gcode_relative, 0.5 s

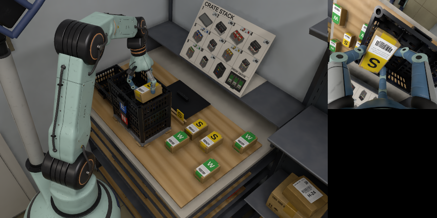R 408 194 276, 0 -22 -98, -2 98 -22, 63, tips 0 -47 147, 30 20 146, -30 19 146. Base. Camera -100 -584 1091, 43 55 -71, 79 -61 0

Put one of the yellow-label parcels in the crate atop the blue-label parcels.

G91 G1 X0.2 Y0.4 Z-19.4 A0.0 B0.0 C0.0 S47.8
